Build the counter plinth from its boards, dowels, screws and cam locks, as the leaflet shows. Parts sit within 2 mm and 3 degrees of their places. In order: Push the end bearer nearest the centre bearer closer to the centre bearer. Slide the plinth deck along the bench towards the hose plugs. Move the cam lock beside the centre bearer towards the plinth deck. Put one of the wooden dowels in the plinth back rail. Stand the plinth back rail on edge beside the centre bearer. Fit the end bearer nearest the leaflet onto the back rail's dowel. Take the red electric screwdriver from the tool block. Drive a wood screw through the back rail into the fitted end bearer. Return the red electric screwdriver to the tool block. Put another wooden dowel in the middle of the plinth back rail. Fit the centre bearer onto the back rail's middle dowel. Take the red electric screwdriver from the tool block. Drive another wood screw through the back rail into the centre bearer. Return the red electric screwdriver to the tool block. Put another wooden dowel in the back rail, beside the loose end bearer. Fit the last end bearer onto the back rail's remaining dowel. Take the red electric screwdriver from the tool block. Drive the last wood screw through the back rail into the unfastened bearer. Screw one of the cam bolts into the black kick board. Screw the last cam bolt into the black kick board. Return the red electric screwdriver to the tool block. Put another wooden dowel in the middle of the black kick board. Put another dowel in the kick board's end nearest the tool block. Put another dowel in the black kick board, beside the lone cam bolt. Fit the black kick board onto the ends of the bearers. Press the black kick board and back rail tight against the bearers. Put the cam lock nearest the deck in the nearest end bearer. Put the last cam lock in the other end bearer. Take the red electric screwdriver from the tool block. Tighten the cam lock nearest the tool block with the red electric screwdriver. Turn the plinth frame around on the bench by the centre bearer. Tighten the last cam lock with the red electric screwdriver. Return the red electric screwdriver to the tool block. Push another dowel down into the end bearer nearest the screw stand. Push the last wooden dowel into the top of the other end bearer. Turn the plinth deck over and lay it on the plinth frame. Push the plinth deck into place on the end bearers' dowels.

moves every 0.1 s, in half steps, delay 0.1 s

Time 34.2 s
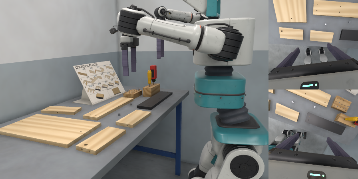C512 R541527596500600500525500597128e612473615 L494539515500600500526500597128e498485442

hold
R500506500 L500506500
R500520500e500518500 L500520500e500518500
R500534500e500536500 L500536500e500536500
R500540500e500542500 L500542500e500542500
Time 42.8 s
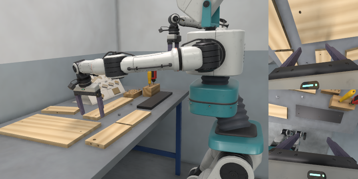C512 R559537609499600500545500590128e631483614 L440594526510597522408500540110e477523453

B556500500
B560500500
B560500500
B558500500
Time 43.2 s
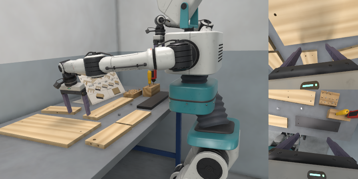C512 R539537619500600500545500590128e613483623 L420594536510597522408500540110e460523462

L500500500 B552500500
B544500500
B533500500
B520500500
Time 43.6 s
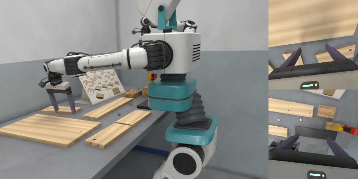C512 R518537629500600500545500590128e592483633 L399595547510597522408501540110e439523473

hold
hold
hold
hold
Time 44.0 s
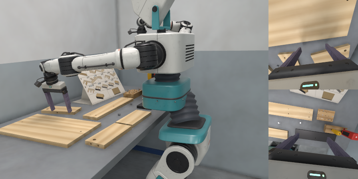C512 R514537632500600500545500590128e588483636 L395594549510597522408501540110e435523475

hold
hold
L500502500
L496520504
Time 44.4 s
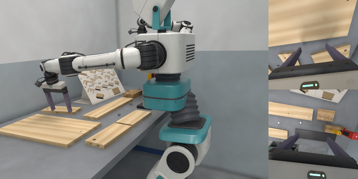C512 R514537631500600500545500590128e588483636 L395594549510597522408500540110e435523475

L493536507
L496536504
L499528501
L499522499
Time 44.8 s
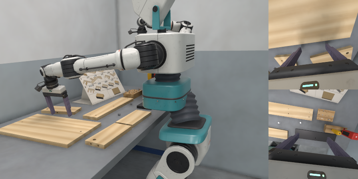C512 R514537632500600500545500590128e588483636 L394601550510597522408501540110e436526478

L499520499
L496514493
L493504484
L486500477499498501500
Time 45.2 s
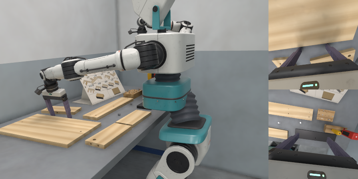C512 R514537632500600500545500590128e588483636 L393605548510597522408500540110e436528477

L477500474499494501500
L466500460496486501500
L456502445493482501500
L452504435492480503500
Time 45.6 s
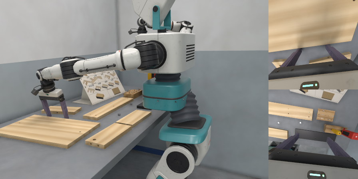C512 R514537632500600500545500589128e588483636 L388604542508597522406500534110e435527475

L455506435492480503500
L456506433490480501500
L459504433492480500500
L462504431493480501500
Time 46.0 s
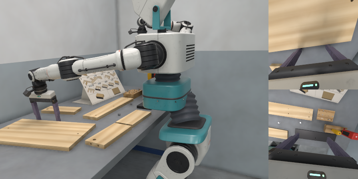C512 R514537632500600500545500590128e588483636 L380604532505598519403500523110e435527472

L465504431493480501500
L466504429494480500500
L468504428493480499500
L469504426492480500500
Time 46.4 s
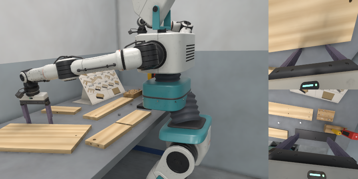C512 R514537632500600500545500590128e588483636 L374604520502599516401500510110e434526468

L473504428493480501500
L476504425494480500500
L479504425493480499500
L481504424490480499500
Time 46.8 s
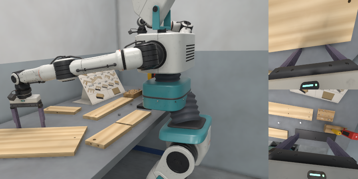C512 R514537632500600500545500590128e588483636 L368604504500599512400500496110e434526461

L483504426492480500500
L486504424493480499500
L489504424493480499500
L490504422492480497500
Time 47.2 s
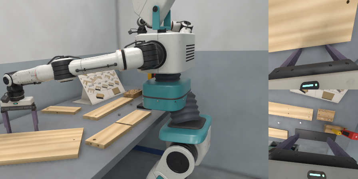C512 R514537632500600500545500590128e588483636 L365605491499600508401500483110e434525455

L492504424492480497500
L495502424492480497500
L499502422492480497500
L500502424492480497500
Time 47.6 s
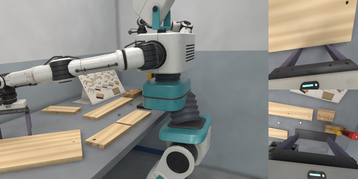C512 R514537632500600500545500590128e588483636 L364605479499600505404501472110e434525452

L503504424492480497500
L506502424492480497500
L509502424493480496500
L509502426494480497500
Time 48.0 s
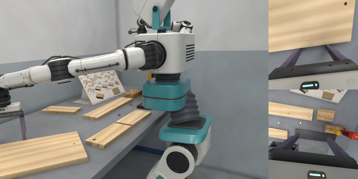C512 R514537632500600500545500590128e588483636 L364605464500600500408500460110e435524445

L510502425494480497500
L514500427493480496500
L517500427493480496500
L520502427493480496500
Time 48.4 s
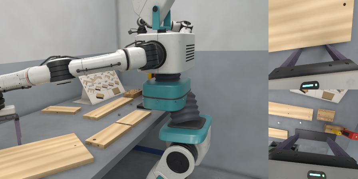C512 R514537632500600500545500590128e588483636 L366605449502600497415501447110e437524437

L523502427493482496500
L523500427492482494500
L526500427492482494500
L529500429493482493500
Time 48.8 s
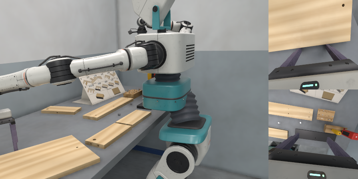C512 R514537632500600500545500590128e588483636 L370605437505600495422500438110e439523431

L531502429493480493500
L534502432493480493500
L537500432494482494500
L537500432494482494500
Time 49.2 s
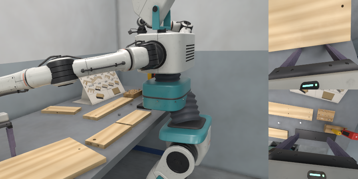C512 R514537632500600500545500590128e588483636 L375605425509599493431501428110e443523425

L538500434493482493500
L541502437493480493500
L544502439494480491500
L547500439494482491500
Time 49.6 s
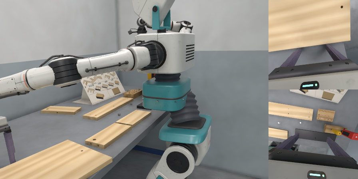C512 R514537632500600500545500590128e588483636 L383605411513599491442500419110e448522415

L545500444496482493500
L540500452497484494500
L531500463497488494500
L521500479
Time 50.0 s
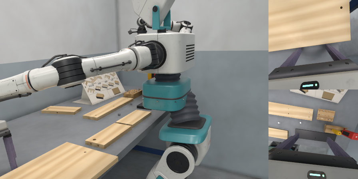C512 R514537632500600500545500590128e588483636 L389605403516598491450500413110e452521411

hold
hold
hold
hold
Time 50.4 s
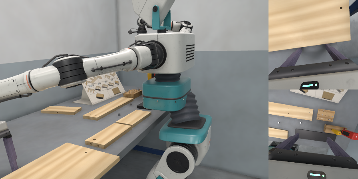C512 R514537632500600500545500590128e588483636 L391605401517598491452500413110e453521409

L511500489497498497500
L520500480499494496500
L533500473499494496500
L540500469497494494500
L545500469496496493500
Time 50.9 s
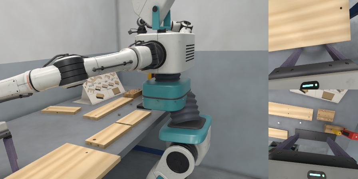C512 R514537632500600500545500590128e588483636 L393604399517598492454501411110e455521407

L547502473496500493500
L541502476496502493500
L533500482
L521502487
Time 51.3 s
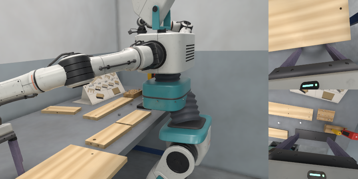C512 R514537632500600500545500590128e588483636 L401604394520597491456500410110e461520402

L513502493
L503502497
L494498503
L494486503
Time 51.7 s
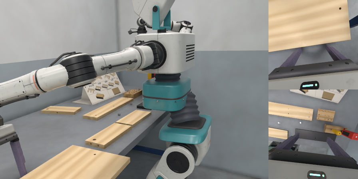C512 R514537632500600500545500590128e588483636 L402604394521597490456500410110e461520402

L497470503
L500456500
L500452500
L500468500
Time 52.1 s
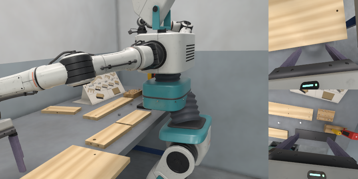C512 R514537632500600500545500590128e588483636 L402598394522597490455500411110e461519402

hold
hold
hold
L511500534501516499460
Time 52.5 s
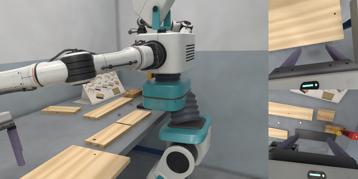C512 R514537632500600500545500590128e588483636 L402594394522597490455500411110e461518401

L524500567504532499460
L529500586504540499460
L534500596506546497460
L535500601507548496460
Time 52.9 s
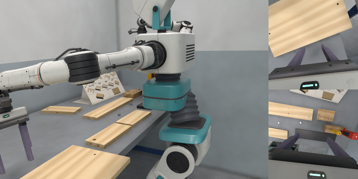C512 R514537632500600500545500590128e588483636 L407594412519597486431503428070e465517398

L535500601508548497460
L535500603507548499500e491496506
L534500605506550497500e482496513
L534500605507550496500e476500518
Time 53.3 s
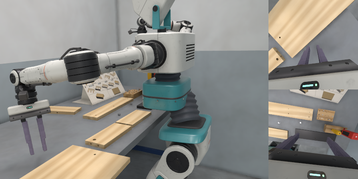C512 R514537632500600500545500590128e588483636 L414594431515598484412506454030e465517398

L535502603507548496500e470502521
L535500603508548497500e466502531
L535500603508548497500e463500534
L535500603507548496500
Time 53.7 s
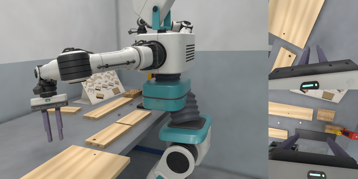C512 R514537632500600500545500590128e588483636 L421594454511598484401509490030e458517404

L535500603506548497500
L535500603507548499500
L538502603508548497500
L543502601507548496500
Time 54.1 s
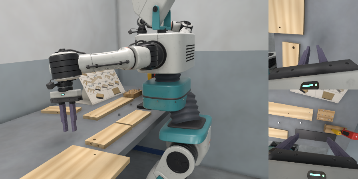C512 R514537632500600500545500590128e588483636 L429594477506599485404511528030e448518415

L546500598506548497500
L551500596507550499500
L555500595508550497500e469500576
L556502594508548497500
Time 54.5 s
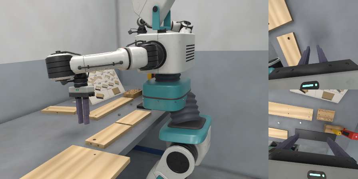C512 R514537632500600500545500590128e588483636 L440595499503599487422510562030e439520431

L558500592507548499500
L562500591506548497500
L562502591506548497500
L560502592507548499500
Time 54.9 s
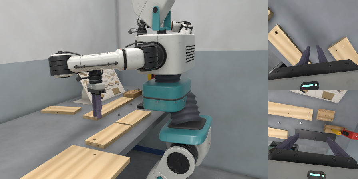C512 R514537632500600500545500590128e588483635 L454595522500600491454508588030e433521456

L560500592508548497500
L560500592508548497500
L562500591507548499500
L562500591507550499500
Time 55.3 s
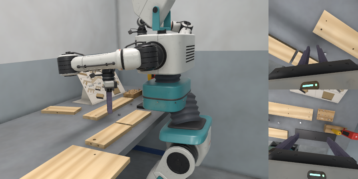C512 R514537632500600500545500590128e588483635 L468595542499600496490504599030e435523478

L556500585506546497500
L535502552504528499500
hold
L500500500
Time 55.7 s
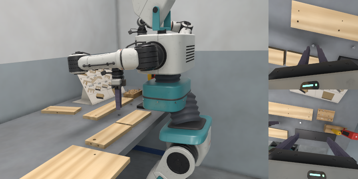C512 R514537632500600500545500590128e588483635 L476595555500600499512501599030e439523490

hold
L500502500
L500520497
L500538497
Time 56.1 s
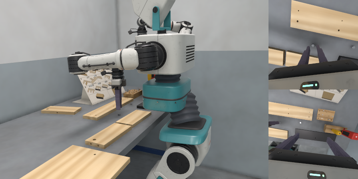C512 R514537632500600500545500590128e588483635 L476597554500600499512501599030e439524489

L499538499
L500528500
L501522499
L500518500
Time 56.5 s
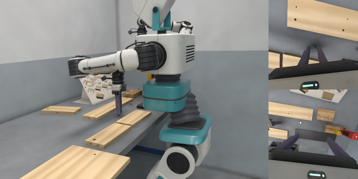C512 R514537632500600500545500590128e588484636 L476604554500600499512501599030e439528489

hold
L500504500
L500500500500500500470
hold
hold
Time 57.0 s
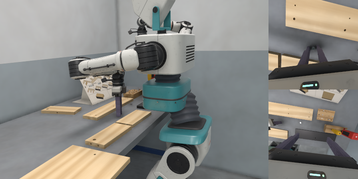C512 R514537632500600500545500590128e588484635 L476605554500600499512501599030e439529489

hold
hold
hold
hold
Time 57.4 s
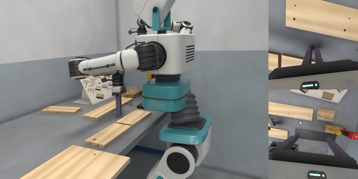C512 R514537632500600500545500590128e588484635 L476605554500600499512501599012e439529489

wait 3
L500484500
L499466499
L492452489500498500500
L483446477500496500500
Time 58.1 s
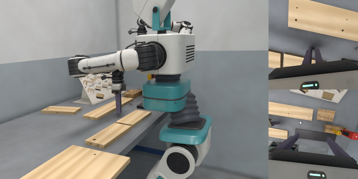C512 R514537632500600500545500590128e588483635 L475600554500600499512501599012e439527489

L462464453499492499500
L447488432499488499500
L438502421500486500500
L438502421500486500500
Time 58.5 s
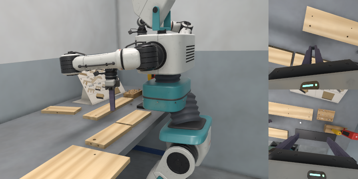C512 R514537632500600500545500590128e588484636 L466594542500600500505500600012e435522477

L438502421499486499500e495490404
L438502421497486500500e500488404
L435502421499488501500e507490405
L437502422499488501500
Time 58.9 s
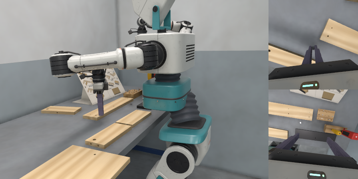C512 R514537632500600500545500590128e588483636 L453594524501600500494500600012e433521454

L437500422500486500500
L438502421500486500500
L438502421499486501500
L438502421499486501500
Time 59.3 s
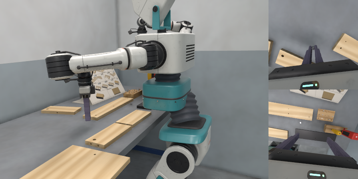C512 R514537632500600500545500590128e588483636 L439595506501600500484500599012e438520434

L438502421497486500500
L437502422497486500500
L437500422499486501500
L441500426500488500500
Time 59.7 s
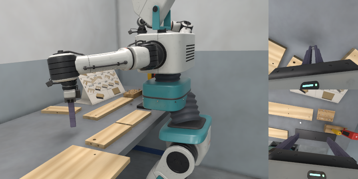C512 R514537632500600500545500590128e588483636 L423595487501600500472501596012e447519416

L465500453500492500500
hold
hold
L500500503
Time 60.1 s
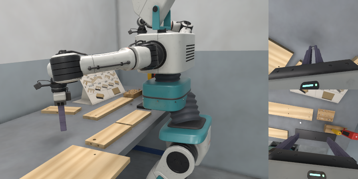C512 R514537632500600500545500590128e588483636 L419595481501600500468501595012e450519413

L499504501
L500522500e499500501
L501540501e499504501
L500538500
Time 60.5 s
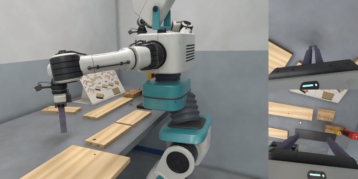C512 R514537632500600500545500590128e588483636 L419598481501600499469501595012e449519413

L500532500
L500524500
L500514500500500500520
L500506500
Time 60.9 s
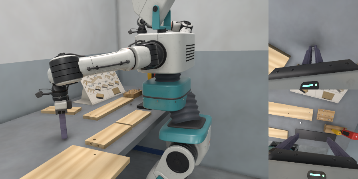C512 R514537632500600500545500590128e588483636 L419605481501600499469501595012e449521414

hold
hold
hold
hold
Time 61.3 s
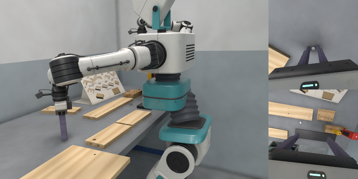C512 R514537632500600500545500590128e588483636 L419605481501600499469501595032e449521414

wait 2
R537524506
R566544510
R552538507
R525520503
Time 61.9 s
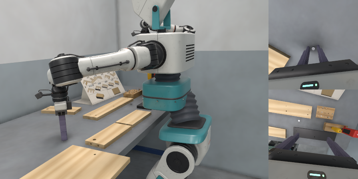C512 R521542633499600500545500589128e594495638 L419605481501600500469501595032e449521414

R514510500
R513508501 L500502500
R514508503
R513510501
